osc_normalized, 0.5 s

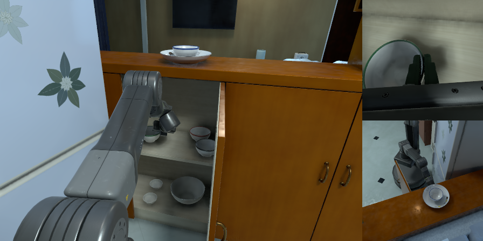R 535 740 76, 16 80 -58, 92 -33 -22, 5. Camera 72 -262 634, 46 78 -41, 86 -50 1

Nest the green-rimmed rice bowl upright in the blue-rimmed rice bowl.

[-0.014, -0.026, 0.084, -0.005, 0.001, -0.007, 1.00]
